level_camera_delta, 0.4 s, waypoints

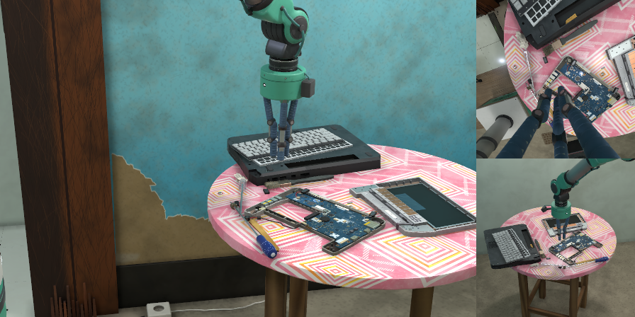R 101 685 1681, -1 100 -1, 83 1 56, 16. Camera 821, 0 39 92, 100 -1 0

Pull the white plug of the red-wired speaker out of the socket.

R528576502500537499500
